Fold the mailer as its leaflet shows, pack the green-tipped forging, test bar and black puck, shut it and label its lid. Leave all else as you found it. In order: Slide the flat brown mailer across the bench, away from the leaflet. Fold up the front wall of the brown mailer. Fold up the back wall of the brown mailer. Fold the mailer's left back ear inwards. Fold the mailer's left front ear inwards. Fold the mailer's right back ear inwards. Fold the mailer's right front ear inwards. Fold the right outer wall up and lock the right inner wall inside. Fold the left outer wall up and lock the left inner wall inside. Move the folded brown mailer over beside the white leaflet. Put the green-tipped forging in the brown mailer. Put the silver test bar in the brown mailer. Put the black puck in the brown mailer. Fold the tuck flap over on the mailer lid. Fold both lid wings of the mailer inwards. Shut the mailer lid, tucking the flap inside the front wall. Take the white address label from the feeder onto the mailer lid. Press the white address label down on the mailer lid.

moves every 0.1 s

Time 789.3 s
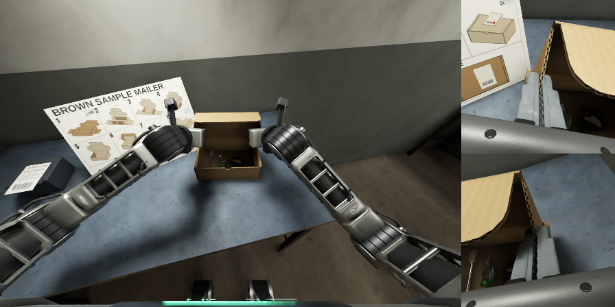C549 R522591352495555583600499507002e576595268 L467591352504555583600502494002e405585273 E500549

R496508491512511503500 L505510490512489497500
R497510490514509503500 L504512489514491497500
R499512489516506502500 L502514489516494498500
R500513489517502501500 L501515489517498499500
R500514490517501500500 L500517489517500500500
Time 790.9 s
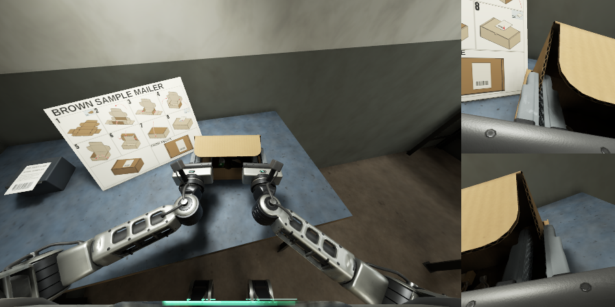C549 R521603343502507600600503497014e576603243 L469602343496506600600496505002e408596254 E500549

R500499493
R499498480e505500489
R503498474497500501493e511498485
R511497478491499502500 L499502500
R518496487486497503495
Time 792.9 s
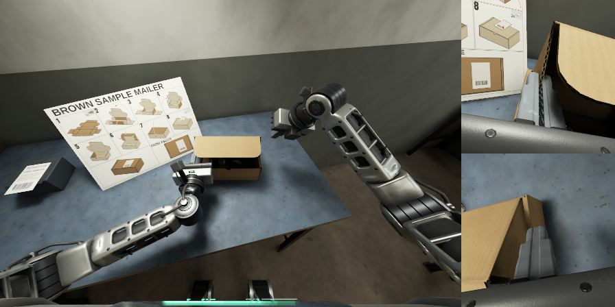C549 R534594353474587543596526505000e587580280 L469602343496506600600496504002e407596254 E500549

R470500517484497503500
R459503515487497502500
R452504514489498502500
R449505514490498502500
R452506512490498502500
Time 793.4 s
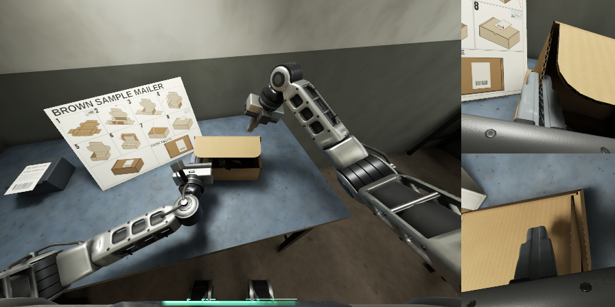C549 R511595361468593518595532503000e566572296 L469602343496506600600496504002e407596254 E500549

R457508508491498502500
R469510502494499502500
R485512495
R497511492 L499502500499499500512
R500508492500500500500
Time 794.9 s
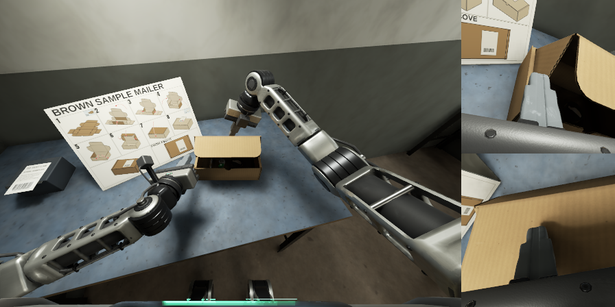C549 R498601360465593509594535501000e555571298 L463598331512532594595469498000e392587248 E500549

L490494500487505488500
L490494500488505488500
L492494499487506487500
L494493498487506488500
R501503498 L497491498487507489500
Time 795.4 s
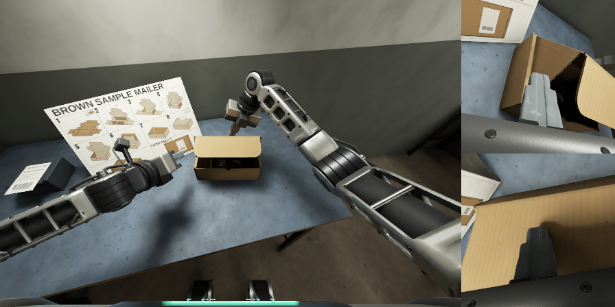C549 R498601360465593509594535501000e555571298 L458595331531549582585448499000e379571249 E500549

L501490498486508489500
R501504497 L507488497486509490500
R500505497 L513486495486509492500
R501505497 L522487494487509493500
R501505497 L534490494489509494500e512507527
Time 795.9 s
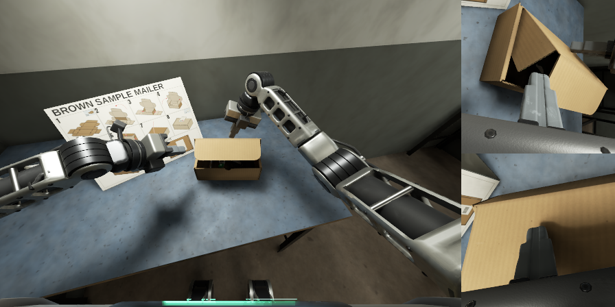C549 R498602360465593509594535502000e555572298 L464588329551560561575434501000e376561255 E500549

L544497493492507497500e523521533
L549506494497502501500e535533535
L547509495501499503500
L539508496502498503500
L525506497502499502500
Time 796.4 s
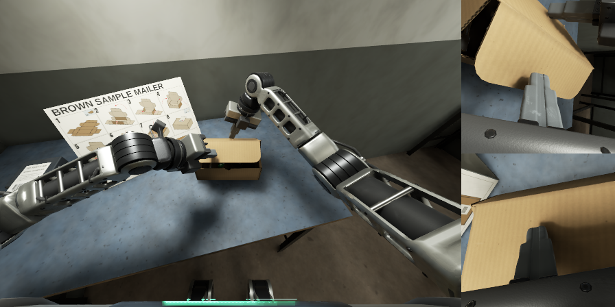C549 R498602359465593509594535501000e555572297 L487590326554563556576435501000e393575271 E500549

L511503499
hold
hold
hold
R501503498 L499503501
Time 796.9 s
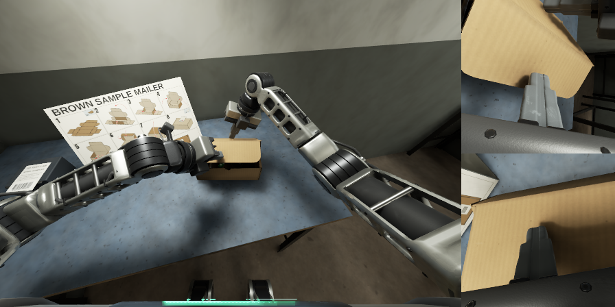C549 R498602359465593509594535501000e555572297 L490590326553563557576435500000e396577272 E500549

R501503497 L500506502
R502504496499501499500 L500509503
R503504496499502500500 L501511503500501500500
R502504497 L500512503
R501504497 L500513503
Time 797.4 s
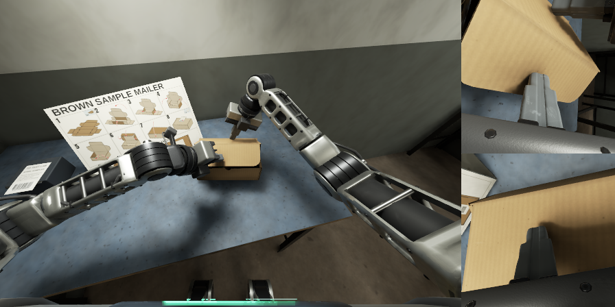C549 R498603358465593509594535500000e556574297 L490596327554563556576435500000e395579271 E500549

L499513504
R501504498 L499512505
R501504498500500499500 L500511506
R501504498 L500511506
R501504498 L500511507
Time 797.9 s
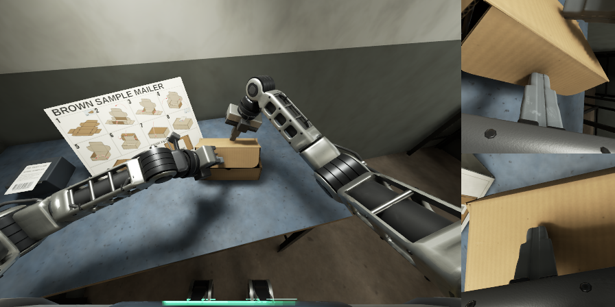C549 R499604358466594510594534500000e557574296 L490602330554563556576435500000e396580269 E500549

R501504498499500500500 L500511507
R501505498 L500511506
R501506497 L500512503
R501507497 L499513501
R501508497 L497511497500500501500
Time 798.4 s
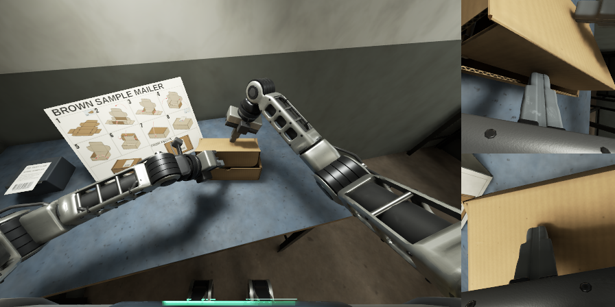C549 R498605357465593510594535500000e557575295 L490609331553563556576436500000e397582268 E500549

R501510497 L486504483500500502500e485494487
R501511497 L474496470501500503500e472486478
R501511497 L464495474503500509500e471481479
R501512498 L459497488504499514510e476478486
R501513499 L458499498505499517507
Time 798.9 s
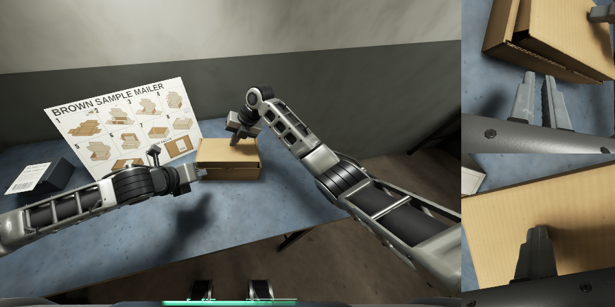C549 R498609355466593509594535500000e557577294 L473608321542568560586449498009e385575259 E500549

R501512500 L458500501505499518500
R501512500 L458500502505498518500
R501511501 L458500503505498518500
R501510501 L459500502505499518500
R501509501 L459500502505499518506
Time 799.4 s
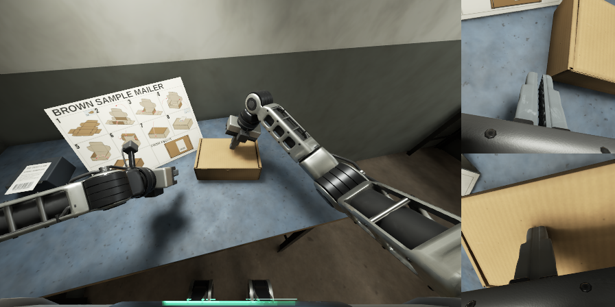C549 R498613355465593509594535500000e557579293 L450607322517572567598480496004e377564254 E500549

L459501502505499518500
R501508501 L458501501505499518500
R501503501 L458501500505499518500
R502497501 L458500500505500517500
R506488502 L458500498506501517500
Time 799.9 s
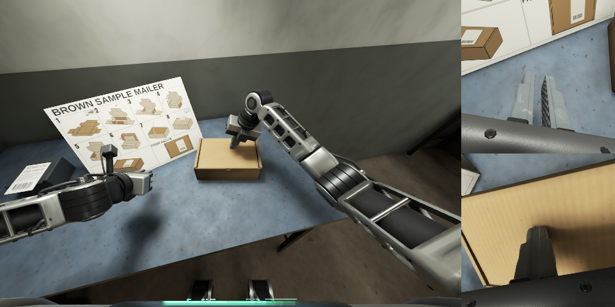C549 R499612355466594508594534500000e558578293 L427607322493566574599514496010e371554246 E500549

R513480503 L459500496506501518503
R525482506 L459501494506501518500
R535488508 L458501493506502517500
R535493508 L459501492506503517500
R527494505 L459502491506503517503
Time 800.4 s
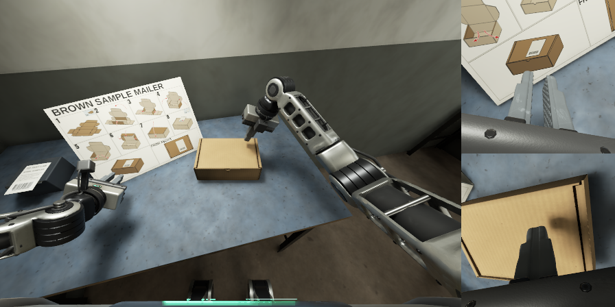C549 R514604358466594509594534500000e565576294 L405608318477552582589546496016e368542239 E500549

R515497503 L458502490506504517500
R505499501 L458502489506504517500
L459502488506504517500
L459502489506505517504
L459501489506505517500
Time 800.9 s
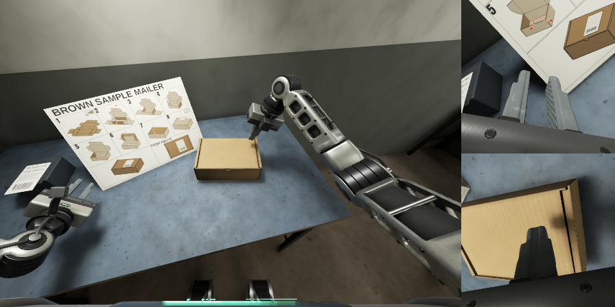C549 R516604359466594509594534500000e567575294 L382609312470534589569572496020e367532235 E500549

L459502489506504517500
L459502488506504517500
L459502489504505517504
L459502489501506517500
L460502489499506517500
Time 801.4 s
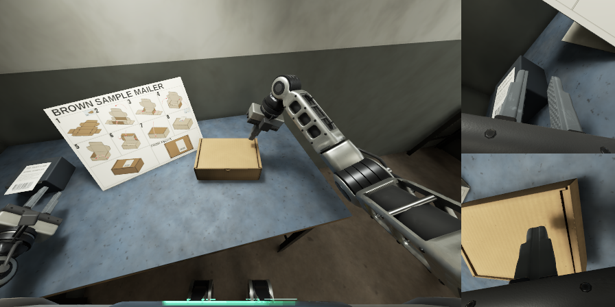C549 R516604359466594509594534500000e567575294 L360610306472518594543590496024e367531235 E500549

L462502490497506517500
L463502490496506517504
L462502490495505517500
L463502491495505516500
L469502492496505514500
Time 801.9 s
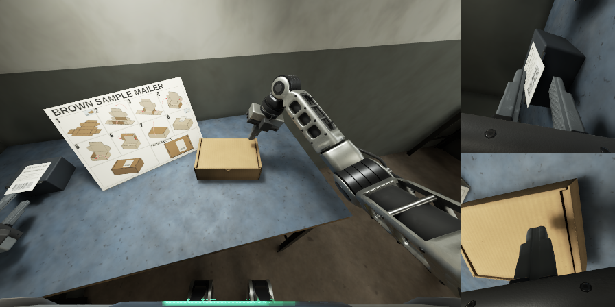C549 R516604359466594509594534500000e567575294 L339611301477517596512598485028e367532235 E500549

L477502494497504511500
L487501497
hold
hold
hold
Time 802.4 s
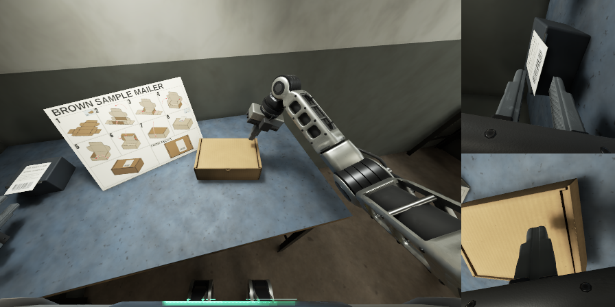C549 R516604359466594509594534500000e567575294 L335612300478518596505598483028e367534235 E500549

L493504516500500501500
L486507530
L488506530
L494504520
L498502510
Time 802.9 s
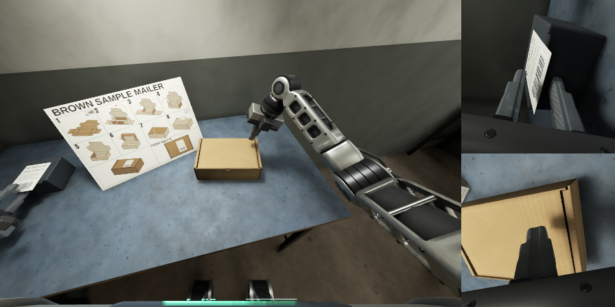C549 R516604359466594509594534500000e567575294 L330614311478517596504598483028e367541236 E500549

hold
hold
L500500500500500500472
hold
hold
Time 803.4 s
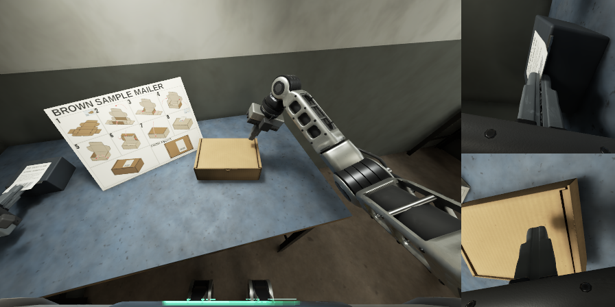C549 R516604359466594509594534500000e567575294 L330614312478517596503599484000e367541236 E500549

hold
hold
hold
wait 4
L501495498
L502486496
